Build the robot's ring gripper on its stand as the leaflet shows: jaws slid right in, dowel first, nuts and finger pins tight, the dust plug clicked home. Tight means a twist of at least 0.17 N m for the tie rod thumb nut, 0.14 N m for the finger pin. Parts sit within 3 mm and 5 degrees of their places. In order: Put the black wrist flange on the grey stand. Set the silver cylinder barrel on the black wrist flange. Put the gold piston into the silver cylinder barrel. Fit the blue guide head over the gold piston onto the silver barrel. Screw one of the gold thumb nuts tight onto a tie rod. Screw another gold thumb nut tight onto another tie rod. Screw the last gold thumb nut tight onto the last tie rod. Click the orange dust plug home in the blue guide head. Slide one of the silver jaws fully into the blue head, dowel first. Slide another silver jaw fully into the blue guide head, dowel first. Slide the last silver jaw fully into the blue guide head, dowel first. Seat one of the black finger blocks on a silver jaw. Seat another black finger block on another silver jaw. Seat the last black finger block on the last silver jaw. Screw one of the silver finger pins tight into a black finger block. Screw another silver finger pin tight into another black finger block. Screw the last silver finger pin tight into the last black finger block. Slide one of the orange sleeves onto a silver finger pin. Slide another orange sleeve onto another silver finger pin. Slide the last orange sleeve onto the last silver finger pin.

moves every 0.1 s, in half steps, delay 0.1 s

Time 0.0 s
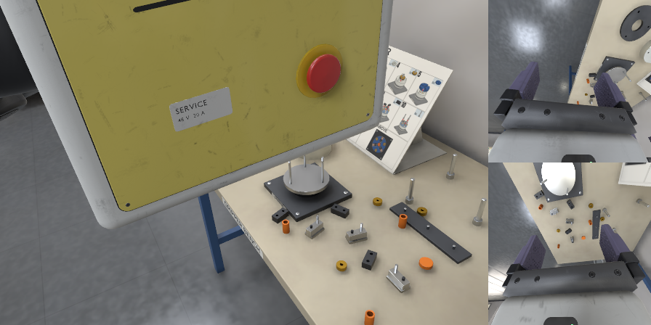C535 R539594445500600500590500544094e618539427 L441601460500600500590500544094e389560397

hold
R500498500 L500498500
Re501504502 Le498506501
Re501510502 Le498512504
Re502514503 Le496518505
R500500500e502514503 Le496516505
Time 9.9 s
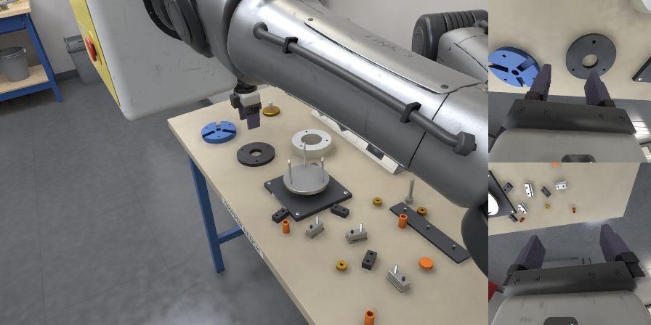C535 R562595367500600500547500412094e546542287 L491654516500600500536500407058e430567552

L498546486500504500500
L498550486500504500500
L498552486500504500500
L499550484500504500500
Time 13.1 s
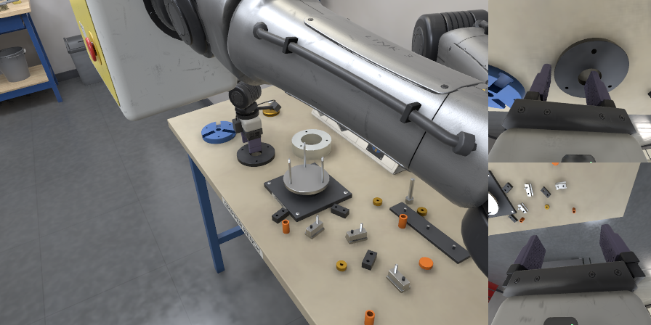C535 R561595367500600500547500412094e546542287 L490673511500600500532500405058e434579546

L498512499
L500514500
L498512499
L500508500
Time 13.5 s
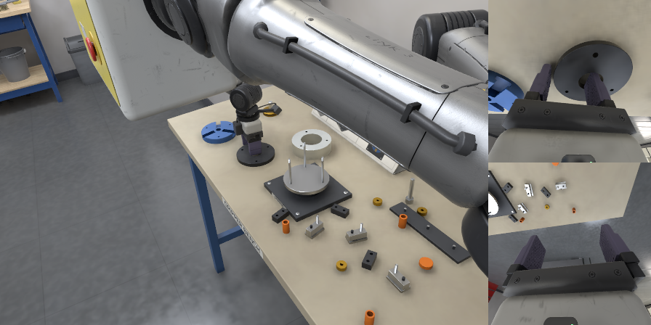C535 R562595367500600500547500412094e546542287 L490675511499600500531500405058e435580545

hold
hold
hold
L500500500502500501460
L500500500502500501460
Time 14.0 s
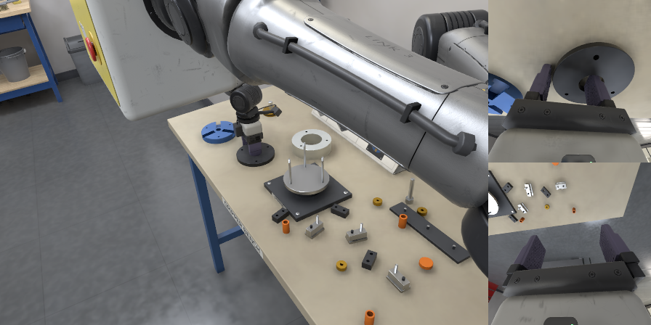C535 R561595367500600500547500412094e546542287 L490676511499600500531500405058e435580545

L501500498500500500460
hold
L500500500500500500460
L500500500500500500490
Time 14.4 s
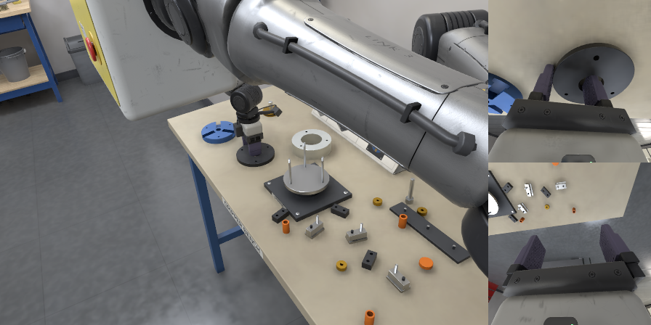C535 R561595367500600500547500412094e546542287 L490676511499600500531500405051e435581545

L500500500500500500490
L500500500500500500490
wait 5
L500482500
L500460500
L506434497
L511416488498502499500
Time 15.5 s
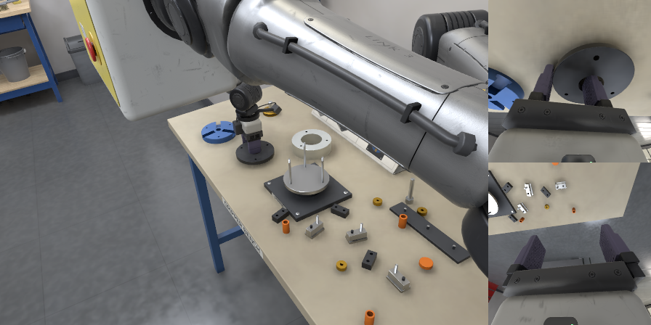C535 R561595367500600500547500412094e546542287 L490673511499600500531501405051e434579546

L525414470498518499500
L538422452500534500500
L554438436500544500500e562506498
L560448428500546500500e576512492
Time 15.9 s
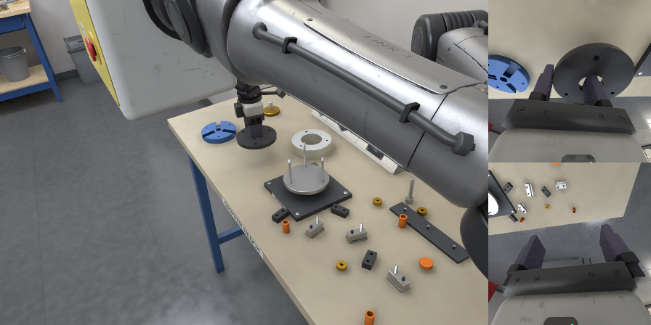C535 R561595367500600500547500412094e546542287 L495656505499600500519501402051e436574549

L562452424500548500500
L560454423499548502500
L560456425497548501500
L561454426498548499500
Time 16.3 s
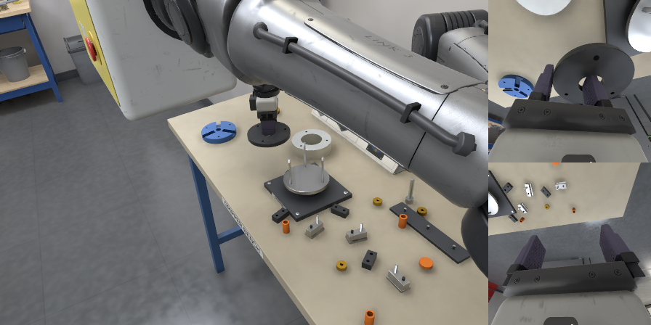C535 R561595367500600500547500412094e546542287 L507646490499600501485501401051e452578546

L561454426500548500500
L561454426500546500500e600496464
L560456428500546500500
L557458430497544501500
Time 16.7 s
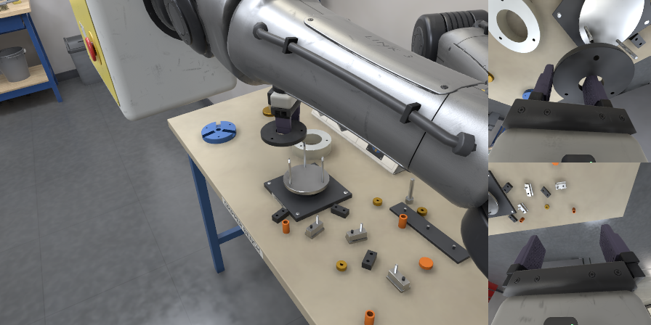C535 R561595367500600500547500412094e546542287 L520637475500600501453501412051e472579539

L551474437497542501500
L544496446500538500500
L530526464500524500500
L516546479
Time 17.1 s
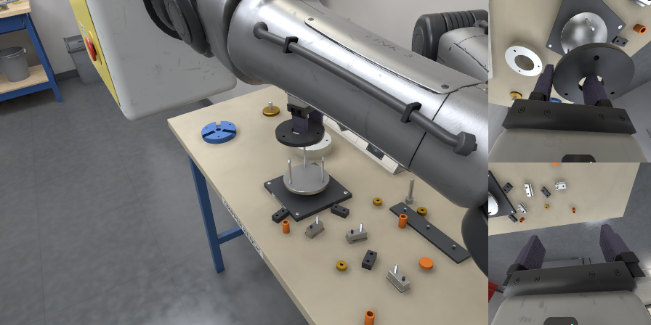C535 R562594367500600500547500412094e546542287 L531632462500600501428501430051e488578530

L505548494
L501536498
L499516502
L499504502
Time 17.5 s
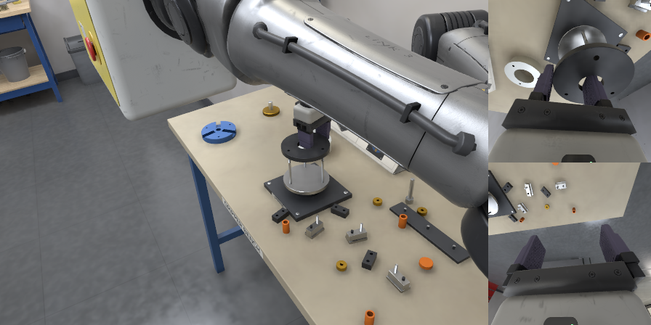C535 R561595367500600500547500412094e546542287 L533641459500600501426501433051e489581526

hold
hold
hold
L499502502
L501506503499500502500
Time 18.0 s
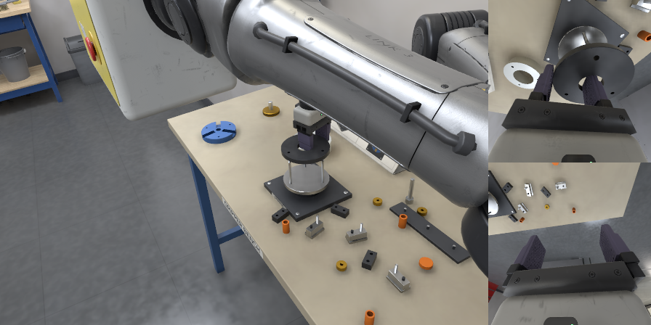C535 R561595367500600500547500412094e546542287 L533641459500600501426501433051e489582526

L500508504
L501508503497500501500
L501510503
L501510503
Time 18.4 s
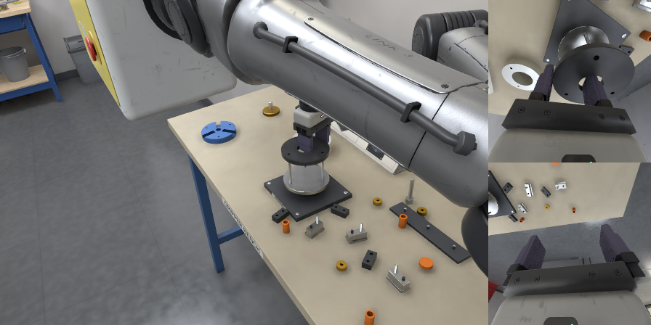C535 R561595367500600500547500412094e546542287 L533644460499600500426500433051e488582526

L500508500
L500508500
hold
hold
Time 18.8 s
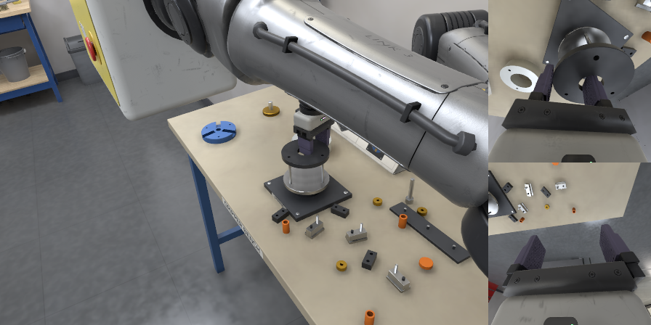C535 R561595367500600500547500412094e546542287 L533646460499600500426499433051e488583526

hold
L500514500
L500530500
L500544500
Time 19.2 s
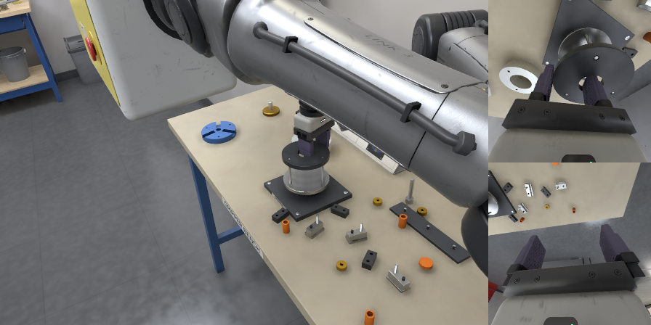C535 R562595367500600500547500412094e546542287 L533648460499600500426500433051e488584526

L500548500
L500546500e500512487
L500540500
L502530501
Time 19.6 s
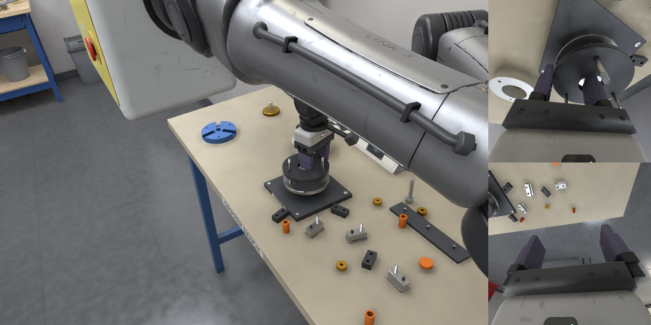C535 R561594367500600500547500412094e546542287 L533658460499600500426500433051e487587523

L500522500
L500516500
L500514500
L500508500
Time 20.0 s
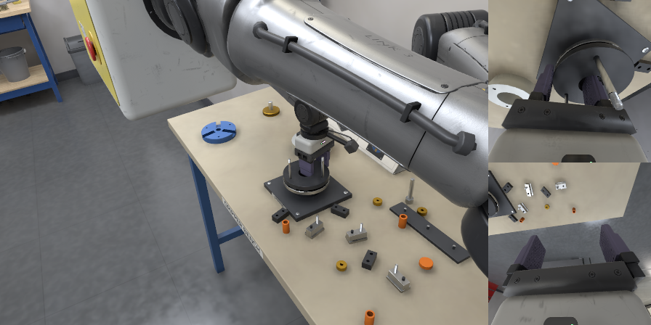C535 R561595367500600500547500412094e546542287 L533663460499600500426500433051e486589521

L500502500
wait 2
L500502500500500500510
L500502500500500500507
hold
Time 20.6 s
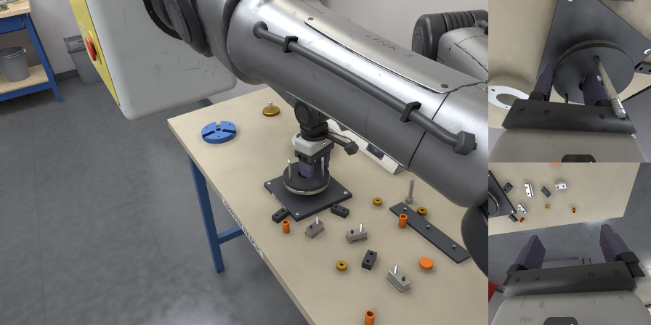C535 R561595367500600500547500412094e546542287 L533664460500600501426500433051e486589521

hold
hold
hold
hold
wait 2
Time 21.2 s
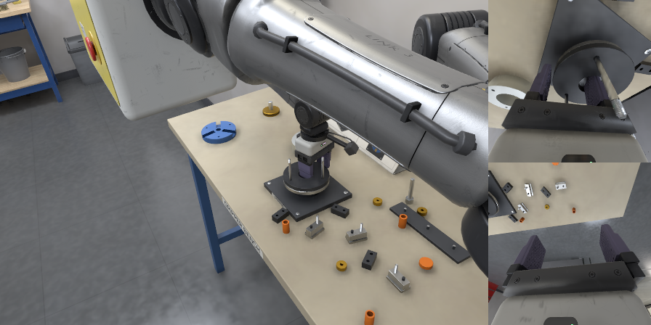C535 R562595367500600500547500412094e546542287 L533664460499600500426500433058e486590520

hold
L500482500
L500458500
L500428500
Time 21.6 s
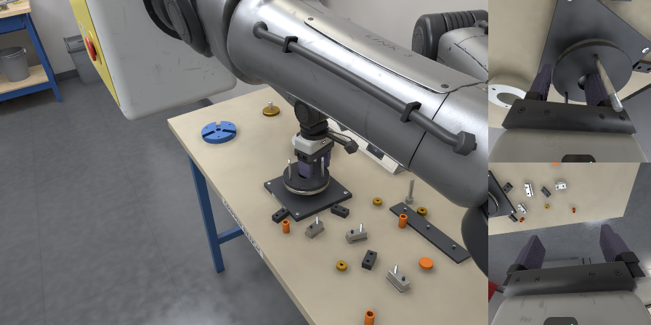C535 R561595367500600500547500412094e546542287 L533661460499600500426500433058e486589521

L501408503
L506400519
L511410540499502502494e506448544
L518450570499506502500
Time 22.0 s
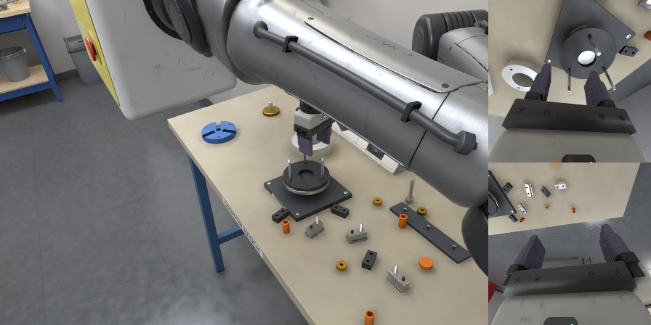C535 R562594367500600500547500412094e546542287 L533643462500600500426500433058e487583527

L523494593500510500500
L525526603500510500500
L527536604500510500500
L528540602500510500500
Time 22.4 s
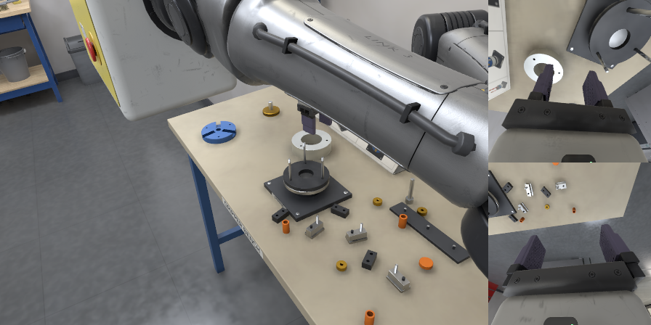C535 R561595367500600500547500412094e546542287 L538642481499600500421499438052e483575536

L526540602501508498500
L524540601501508498500
L524540596500508500500
L521546576500506500500
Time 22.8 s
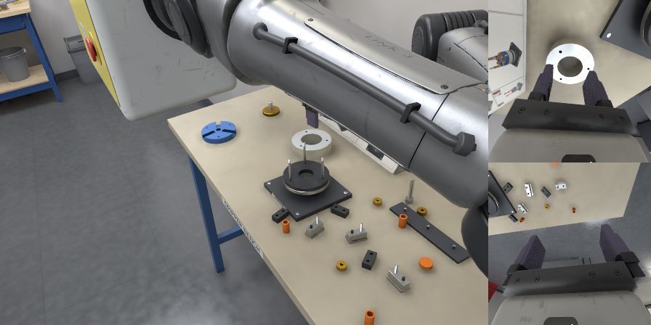C535 R561595367500600500547500412094e546542287 L544651502499600500418500443052e479573540

L513550552501504498500
L505546525
L503536508500502500500
L502520501
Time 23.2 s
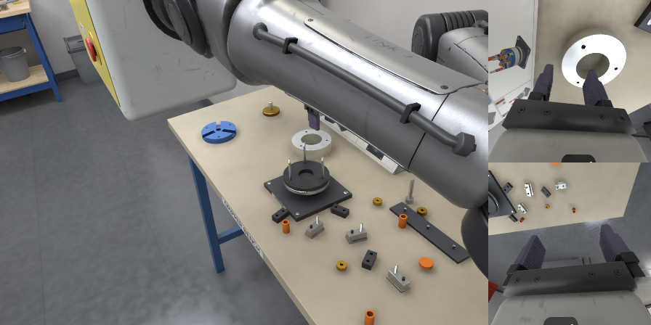C535 R561595367500600500547500412094e546542287 L546660512500600500416500446052e479575539

hold
hold
hold
L496512503501486498500e501502498
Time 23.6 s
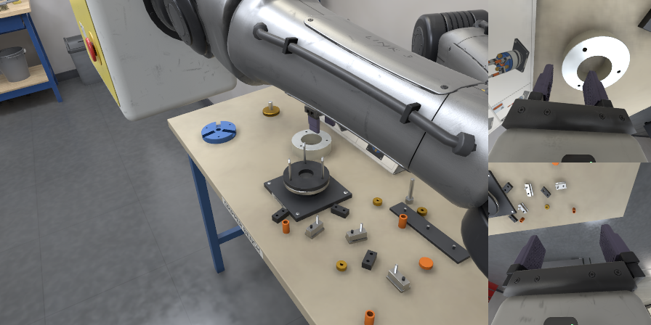C535 R561595367500600500547500412094e546542287 L546662512499600500416499446052e479576537

L493524505501474498500
L493538505501476498500
L495542502500484500500
L498542499
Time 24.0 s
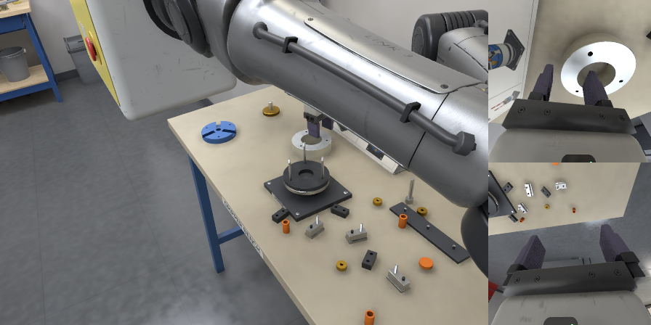C535 R561595367500600500547500412094e546542287 L545667513500600500424500435052e479578536

L500534500
L500520500
hold
hold
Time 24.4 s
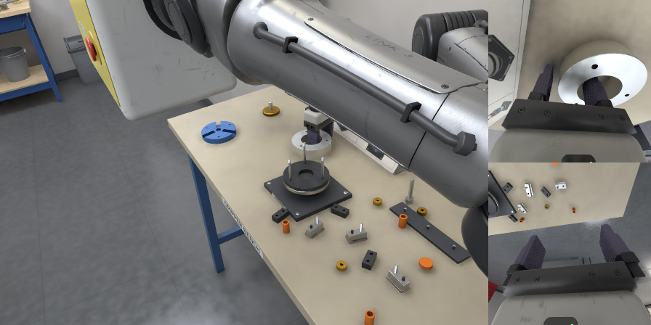C535 R561595367500600500547500412094e546542287 L545673512500600500426500433052e480582533

L500498500500500500460
L500500500500500500460
L500500500500500500460
L500500500500500500460
L500500500500500500462
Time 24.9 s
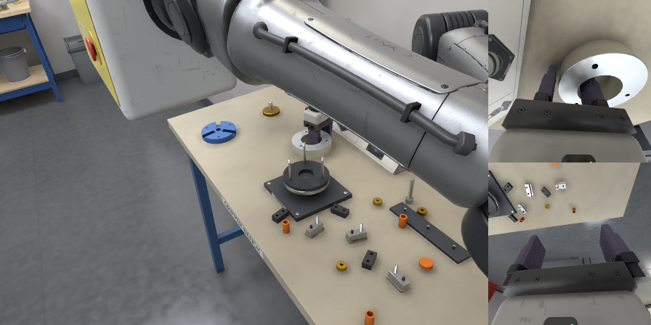C535 R561595367500600500547500412094e546542287 L545673513500600500426500433038e479582533

hold
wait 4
L502480501
L502456501
L504420502500500500500
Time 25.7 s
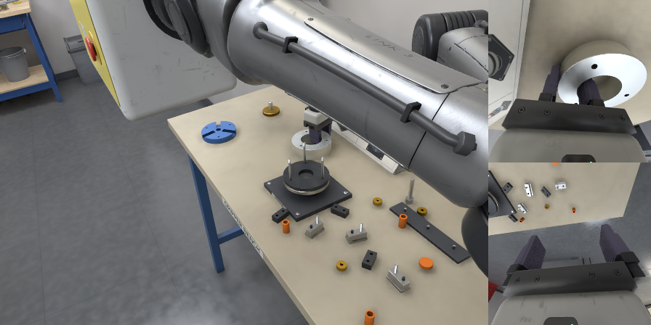C535 R561595367500600500547500412094e546542287 L544673512500600500426500433034e479582533

L502392501
L501380498e488442544
L498384490e494444537
L496398464499504502500e500458525
